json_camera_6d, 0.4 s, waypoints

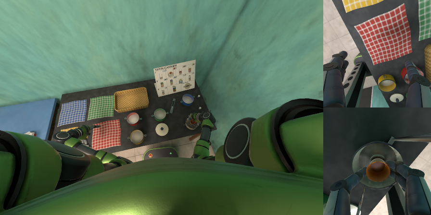R 285 131 986, 0 43 90, 71 63 -31, 38, tips 0 -27 145, 12 28 146, -12 28 146. L -497 208 786, 0 43 90, 24 -87 42, 126, tips 0 75 145, 12 -74 147, -12 -74 147. Base. Camera 1002, 0 -43 -90
{"right": {"position": [0.285, 0.131, 0.986], "rotation": [0.702, -0.644, 0.304, 0.712, 0.632, -0.306], "gripper": 0.038, "thumb": [0.000, -0.027, 0.145], "index": [0.012, 0.028, 0.146], "middle": [-0.012, 0.028, 0.146]}, "left": {"position": [-0.497, 0.208, 0.786], "rotation": [-0.970, -0.220, 0.106, 0.244, -0.874, 0.419], "gripper": 0.126, "thumb": [0.000, 0.075, 0.145], "index": [0.012, -0.074, 0.147], "middle": [-0.012, -0.074, 0.147]}, "base": [0.000, 0.000, 0.000]}

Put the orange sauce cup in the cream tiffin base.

{"right": {"position": [0.285, 0.136, 0.997], "rotation": [0.702, -0.644, 0.303, 0.712, 0.632, -0.306], "gripper": 0.023, "thumb": [0.000, -0.016, 0.142], "index": [0.012, 0.018, 0.144], "middle": [-0.012, 0.018, 0.144]}, "left": {"position": [-0.497, 0.208, 0.786], "rotation": [-0.970, -0.220, 0.106, 0.244, -0.874, 0.419], "gripper": 0.126, "thumb": [0.000, 0.075, 0.145], "index": [0.012, -0.074, 0.147], "middle": [-0.012, -0.074, 0.147]}, "base": [0.000, 0.000, 0.000]}
